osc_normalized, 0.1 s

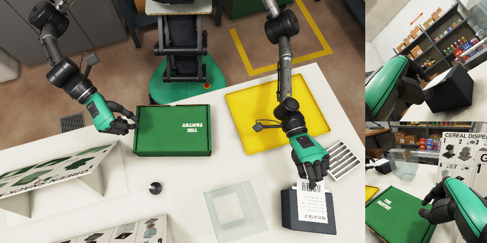R 616 -84 1034, -5 63 -78, 96 24 13, 0, tips 15 36 125, 16 57 126, 6 43 75, -10 40 66, -21 39 60. L 758 417 946, 78 24 -58, -56 -16 -82, 6, tips 15 -32 125, 16 -64 125, 7 -43 74, -10 -40 66, -21 -39 60. Base. Camera 820 112 1635, -33 -9 -94, -5 100 -8

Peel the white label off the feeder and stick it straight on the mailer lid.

[0.000, 0.000, 0.000, 0.000, 0.000, 0.000, 1.00, 0.000, 0.000, 0.000, 0.000, 0.000, 0.000, 0.000, 0.000, 0.000, 0.000, 0.000, 0.000, 0.000, 0.000, 0.000, -0.006, -0.002, 0.002, 0.000, 0.000, 0.000, 1.00, 0.000, -0.010, 0.000, 0.000, 0.020, 0.000, 0.000, 0.000, 0.000, 0.000, 0.000, 0.000, 0.000, 0.000, 0.000, 0.000, 0.000, 0.000]
